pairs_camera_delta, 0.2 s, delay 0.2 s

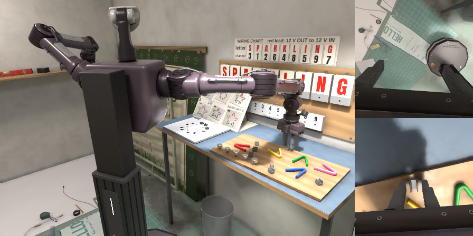R 532 130 1142, 6 94 33, 50 26 -83, 29. L -513 -172 1465, 5 94 33, 91 9 -40, 110. Base. Camera 571, -5 -94 -33

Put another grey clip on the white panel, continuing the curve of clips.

R: position x=+0 y=+0 z=+0 rotation rx=-0.1 ry=-0.2 rz=+0.1 grip=-29 | L: position x=+0 y=+0 z=+0 rotation rx=-0.1 ry=+0.0 rz=+0.1 | base forward=+0 left=+0 turn_left=+0.0
